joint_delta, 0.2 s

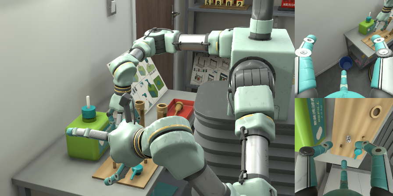R joints 87 17 -95 99 -128 99 79, 477 -15 139, 5 3 -100, -89 45 -3, 66, tips 0 -41 146, 35 20 146, -35 21 147. L joints -8 57 61 112 -107 108 -131, 370 479 372, 73 -54 -42, -44 -84 31, 142, tips 0 82 147, 71 -41 147, -71 -41 147. Torso joints 386. Base. Camera 104 1199 813, 20 -90 -40, -98 -22 -1

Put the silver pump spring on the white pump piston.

R475475446479518447312501t500500500i500500500m499500500 L500500500501500500501500
